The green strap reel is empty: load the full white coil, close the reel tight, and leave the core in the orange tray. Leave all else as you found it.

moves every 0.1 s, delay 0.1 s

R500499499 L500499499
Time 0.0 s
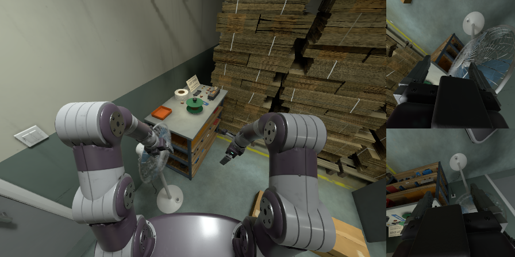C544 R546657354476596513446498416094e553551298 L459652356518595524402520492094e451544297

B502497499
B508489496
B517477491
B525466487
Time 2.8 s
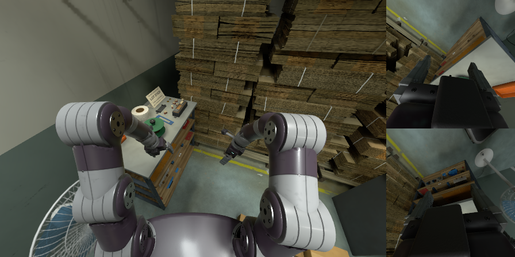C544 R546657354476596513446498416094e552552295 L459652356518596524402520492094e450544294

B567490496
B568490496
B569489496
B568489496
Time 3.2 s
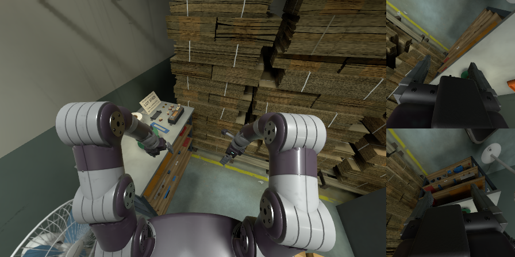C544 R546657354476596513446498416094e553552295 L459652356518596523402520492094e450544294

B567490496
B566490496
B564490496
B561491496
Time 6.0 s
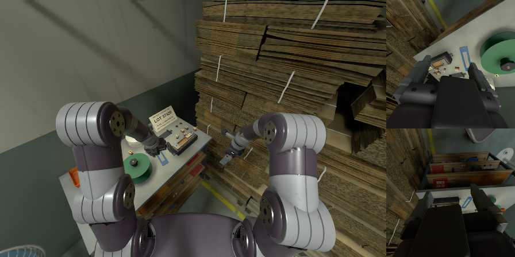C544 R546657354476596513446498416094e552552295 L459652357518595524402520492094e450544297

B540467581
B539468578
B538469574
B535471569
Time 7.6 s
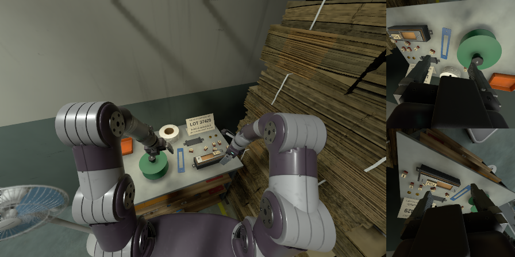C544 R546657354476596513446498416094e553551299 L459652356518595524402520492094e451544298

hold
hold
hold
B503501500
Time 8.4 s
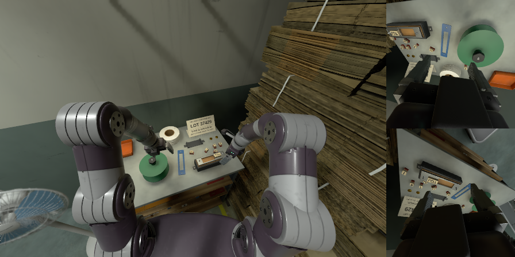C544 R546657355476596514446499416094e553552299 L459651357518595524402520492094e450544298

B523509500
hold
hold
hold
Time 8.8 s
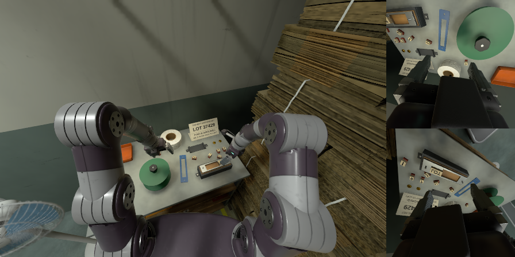C545 R547658352477596512446498416094e554551294 L460652354518596523403521492094e452544293

hold
hold
hold
hold
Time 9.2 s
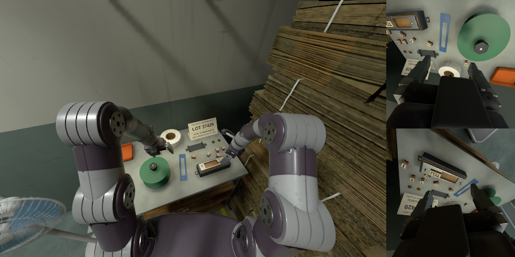C544 R546657354476596513446498416094e553552299 L459652357518596524402520492094e451544298

hold
hold
hold
L497502499500502502500
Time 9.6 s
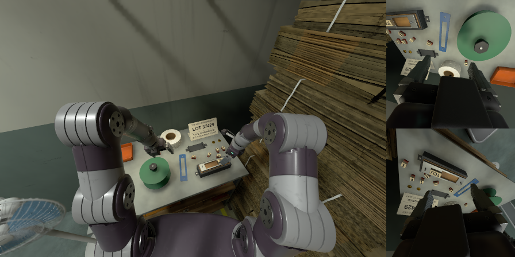C544 R546657354476596513446498416094e553551299 L459652356518595524402520492094e451544297

L493506499499504503494
L488509497498506505500
L484512495497508508495
L481514493496511510500
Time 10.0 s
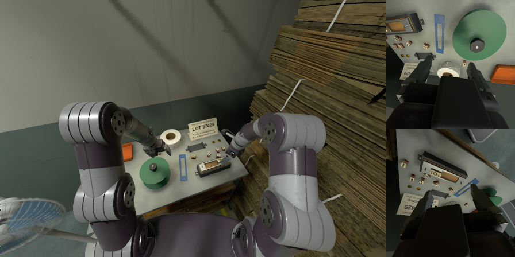C544 R546657354476596513446498416094e553552298 L455655355514597520401515498083e450545299

L479516492496513510493
L478518493495513509500
L478518493494514508494
L478518493493514506500
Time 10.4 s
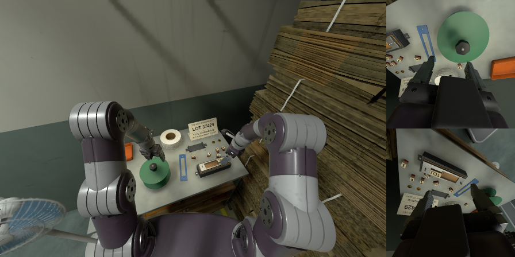C544 R546657354476596513446498416094e553551299 L447662353504599512401502516070e449548304

L478517492493514504495
L481515492494513502500
L486512494495513501500
L492507496497519501500
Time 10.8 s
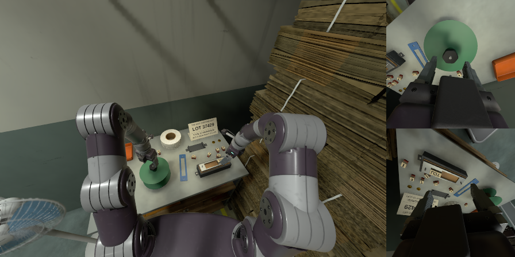C544 R546657354476596513446498416094e553551298 L438669350500600502407500536065e445553310

L497502498499529500500
L500499499500540500500
L501498499501547500500
L501499499501551500500
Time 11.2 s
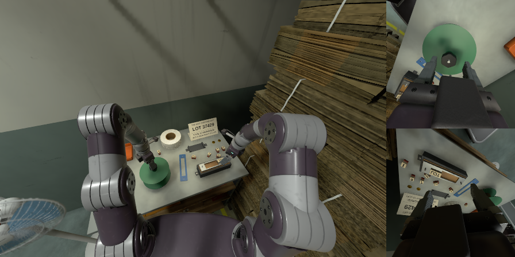C544 R546657354476596513446498416094e553551298 L437671350500600500434500575065e443555312

L500499499500552500500
L500499499500551500500
L500499499500551499500
L500499499500552499500
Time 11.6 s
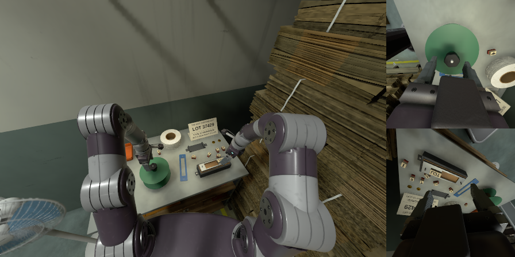C544 R546657354476596513446498416094e553551298 L437671350500600500503500600065e443555312

L500499499500552500500
L500499499500552500500
L501499499500552500500
L500499499500551500500
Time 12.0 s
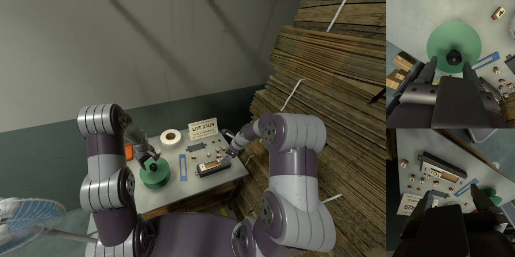C544 R546657354476596513446498416094e553551298 L437670350500600500571500570065e443555312

L500500499500551500500
L500500499500552500500
L500499499500552500500
L500498499500552499500
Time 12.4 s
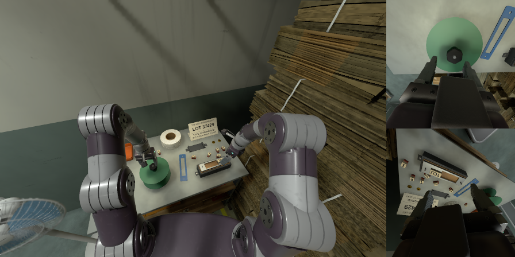C544 R546657354476596513446498416094e553551298 L437671350500600500600500502065e443555312

L500499499500552499500
L500499499500551500500
L500499499500551500500
L501499499500552500500
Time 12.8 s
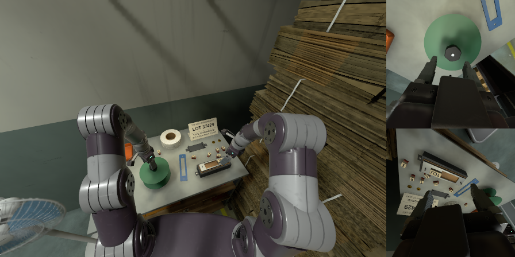C544 R546657354476596513446498416094e553551298 L437670350500600500574500433065e443555312

L500499499501550500500
L500499499501539500500
L500499498500527500500
L500500499500515500500
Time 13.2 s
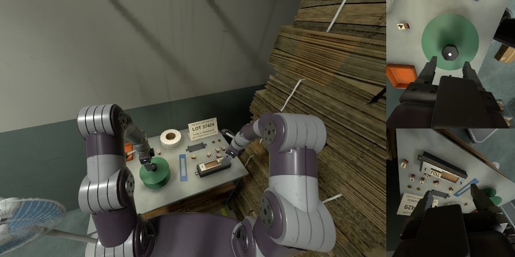C544 R546657354476596513446498416094e553551298 L437670350500600500520500402065e443555311

L500500499500506500500
hold
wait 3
L500498498
hold
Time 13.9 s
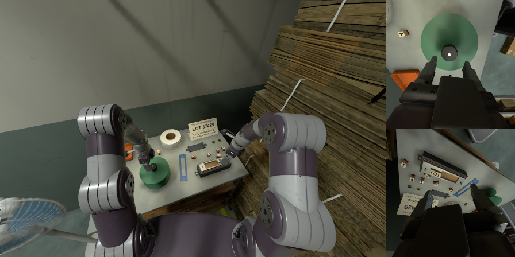C544 R546657354476596513446498416094e553551298 L437671350500600500510500401065e443555312

hold
hold
L501502499500502500500
L502506500500505500500
L503511500500509500500
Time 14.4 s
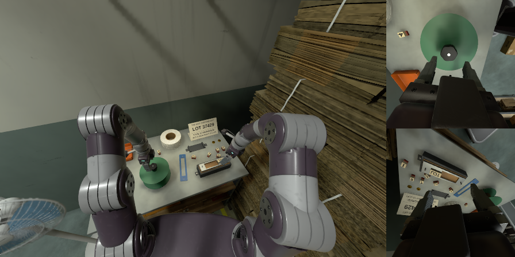C544 R546657354476596513446498416094e553551298 L437671350500600500508500400065e443555312

L503514500500511500497
L504517500500513500500
L504517501501513500500
L503514501501511500500
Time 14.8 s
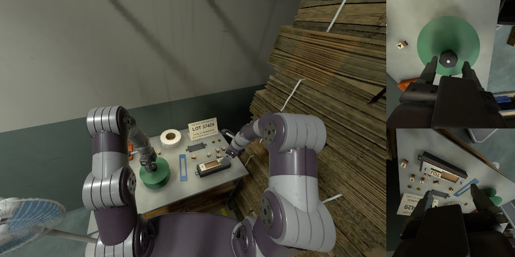C544 R546657354476596513446498416094e553551298 L439678350500600500491500400062e444559316

L502510500500508500500
L502506499500504500500
L501502499501502500500
L500500499
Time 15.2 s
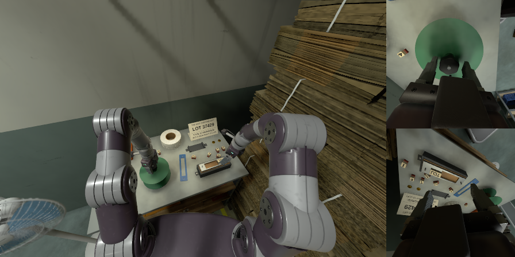C544 R546657354476596513446498416094e553551298 L439682351500600500482500402062e444563319

hold
hold
L500499499500500500460
L500499499500500500460
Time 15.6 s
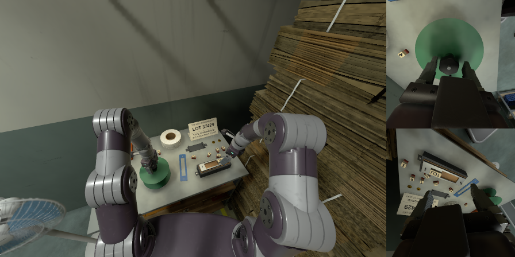C544 R546657354476596513446498416094e553551298 L439682351500600501481500402060e444563319

L500499497499500500460
L500499496499500500490
L500499496499500500490
L500499496499500500490
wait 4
L500499497499496500500
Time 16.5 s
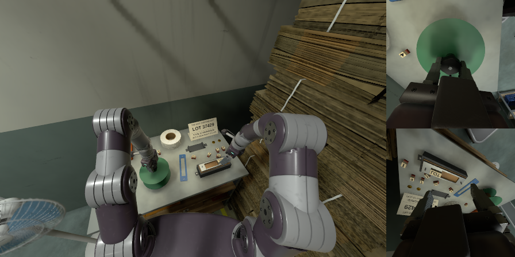C544 R546657354476596513446498416094e553551298 L439682351500600501481501402044e444563318

L500499499499491500500
L500499499499484500500
L500499499500477500500
L500499499500464500500
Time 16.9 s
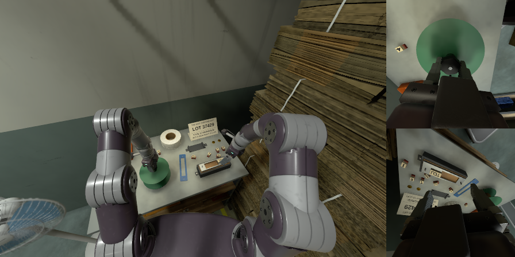C544 R546657354476596513446498416094e553551298 L439682352500600500497500400043e444563319

L500499499500452500500
L500499499500446500500
L500499499500445500500
L500499499500445500500
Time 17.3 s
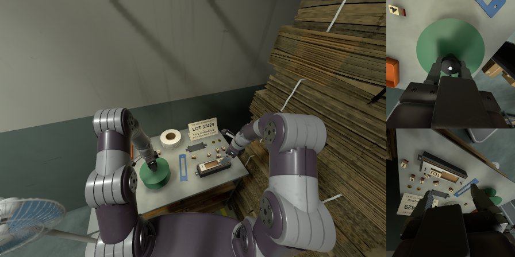C544 R546657354476596513446498416094e553551298 L439682352500600500561500421042e444563319

L500499499500445500500
Re500501501 L500499498499445500500e500499504
L500499498499446500500
L500499498499446501500
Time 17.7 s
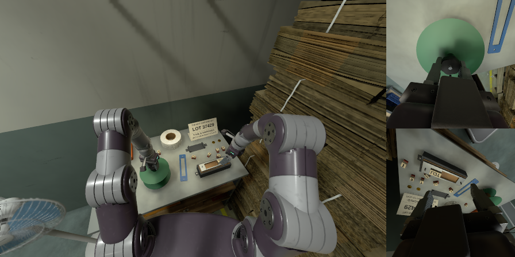C544 R546658354476596513446498416094e553552298 L439683352500600501599500489042e444564319

L500499498499445501500
L501499498499445500500
L501499499499446500500
L501499499499446500500
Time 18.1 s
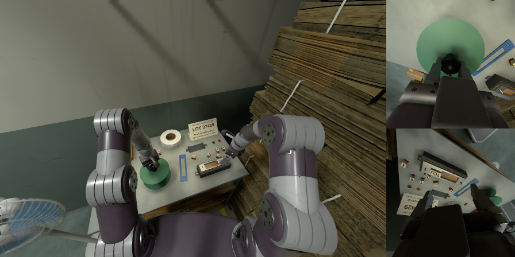C544 R546658354476596513446498416094e553552298 L439683352500600501577499564042e444564319

L501499499499445500500
L501499499499445500500
L501499499499445500500
L501499499499446500500
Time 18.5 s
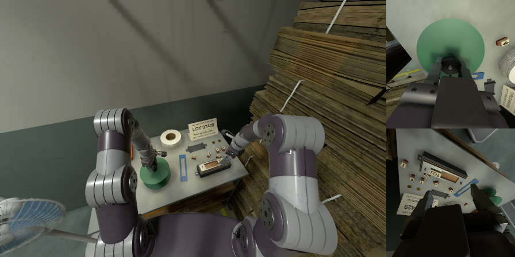C544 R546658354476596513446498416094e553552298 L439683352500600501508499600042e444564319

L501499499499446500500
L501499499499445500500
L501499499499445500500
L501499499499445500500
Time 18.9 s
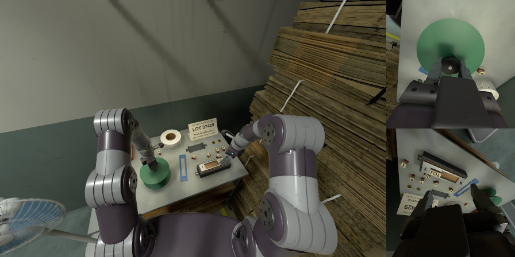C544 R546658354476596513446498416094e553553298 L439683352500600501434499575042e444564319

L501499499499448500500
L501499499499458500500
L501499499499471500500
L501499499499485500500
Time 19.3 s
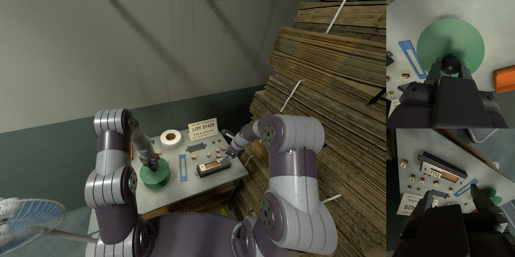C544 R546658354476596513446498416094e553553298 L439683352500600501402500517042e444564319

hold
L501499499499499500500
hold
hold
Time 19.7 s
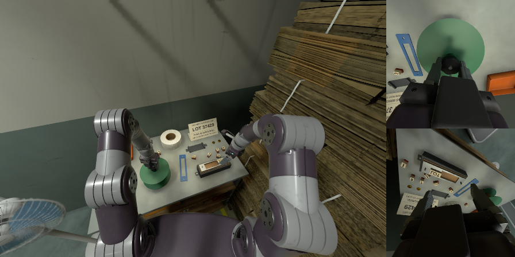C544 R546658354476596513446498416094e553552298 L439683352500600501400500508042e444564319

L501499499499504500516
L501499499499511500500
L501499499499528500500
L501499499499544499500
L501499499499553499500
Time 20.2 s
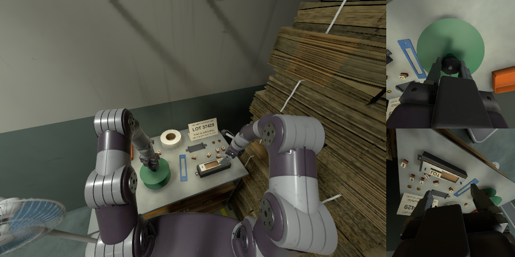C544 R546658354476596513446498416094e553552298 L440683352500600501404499527042e444564319

L501499499500554500500
L500500499500554500500
L500499499500554500500
L500499499500553500500
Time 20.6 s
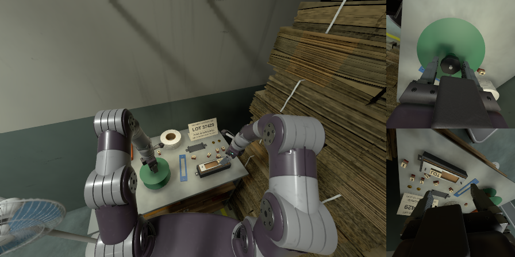C544 R546658354476596513446498416094e553552298 L439683352500600501450499587058e444564319

L500499499500553499500
L500499499500553499500
L500499499500554500500
L500499499500554500500
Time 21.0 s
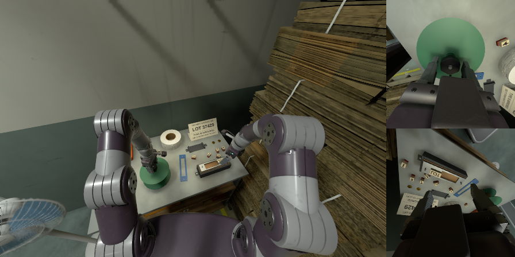C544 R546658354476596513446498416094e553552298 L440683352500600500526500597058e444564319

L500499499500553500500
L500499499500553500500
L500499499500554500500
L500499499500554500500
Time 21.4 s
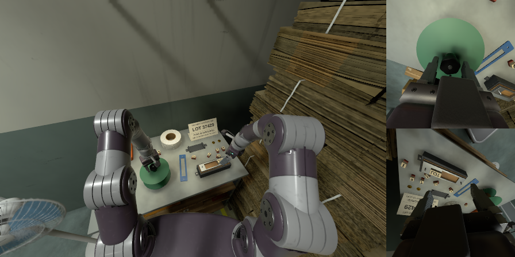C544 R546658354476596513446498416094e553552298 L439683352500600500587500550058e444564319

L500500499500553500500
L500500499500553500500
L500499498500554500500
L500499499500554499500
